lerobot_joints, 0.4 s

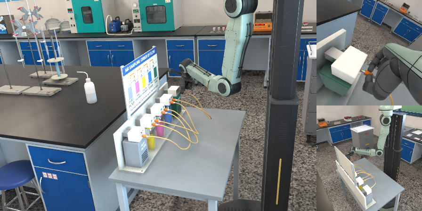R joints 41 4 100 -22 -74 58, 440 -390 164, 21 1 -98, -9 -100 -3, 1, tips 22 41 129, 25 68 131, 8 54 76, -14 52 67. Torso joints 832. Base. Camera 72 1459 895, 26 -88 -39, -97 -25 -9
{"j1.pos": 41.4, "j2.pos": 3.9, "j3.pos": 99.9, "j4.pos": -22.4, "j5.pos": -74.3, "j6.pos": 58.2, "grip.pos": 1, "thumb_x.pos": 22.3, "thumb_y.pos": 40.9, "thumb_z.pos": 128.9, "index_x.pos": 25.2, "index_y.pos": 67.8, "index_z.pos": 130.9, "middle_x.pos": 8.0, "middle_y.pos": 53.6, "middle_z.pos": 75.8, "ring_x.pos": -13.6, "ring_y.pos": 52.1, "ring_z.pos": 67.5, "t1.pos": 832.2, "forward.pos": 0.0, "left.pos": 0.0, "turn_left.pos": 0.0}

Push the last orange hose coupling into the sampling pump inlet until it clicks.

{"j1.pos": 40.8, "j2.pos": 4.8, "j3.pos": 98.9, "j4.pos": -22.8, "j5.pos": -74.5, "j6.pos": 58.8, "grip.pos": 0, "thumb_x.pos": 27.2, "thumb_y.pos": 63.9, "thumb_z.pos": 114.8, "index_x.pos": 28.9, "index_y.pos": 47.9, "index_z.pos": 117.4, "middle_x.pos": 7.9, "middle_y.pos": 53.1, "middle_z.pos": 76.6, "ring_x.pos": -13.6, "ring_y.pos": 52.2, "ring_z.pos": 67.5, "t1.pos": 832.2, "forward.pos": 0.0, "left.pos": 0.0, "turn_left.pos": 0.0}
